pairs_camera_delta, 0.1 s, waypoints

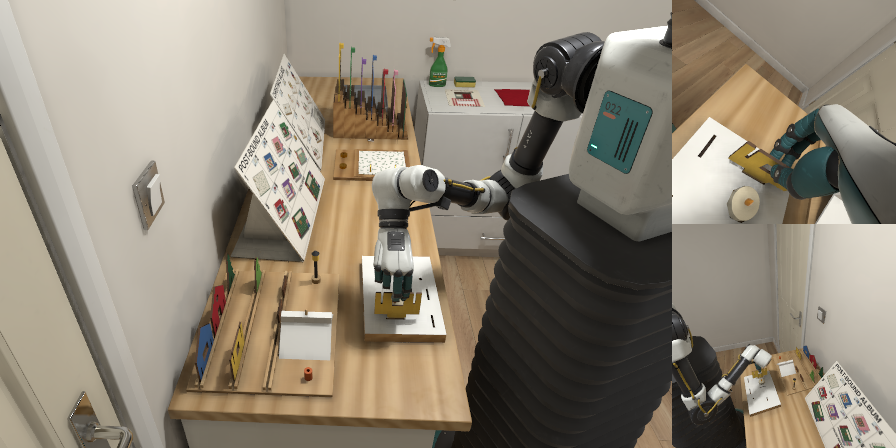R 130 144 1036, -1 85 53, -1 53 -85, 0, tips 15 40 124, 24 54 125, 6 54 125, -10 42 56, -22 42 51. Base. Camera 810, 0 -82 -57

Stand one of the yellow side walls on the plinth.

position x=-1 y=+0 z=-1 rotation rx=+0.0 ry=+0.1 rz=+0.1 grip=+1 thumb thumb_x=+1 thumb_y=+14 thumb_z=-5 index index_x=-2 index_y=-6 index_z=-3 middle middle_x=+0 middle_y=-6 middle_z=-3 ring ring_x=+0 ring_y=+0 ring_z=+0 little little_x=+0 little_y=+0 little_z=+0 | base forward=+0 left=+0 turn_left=+0.0
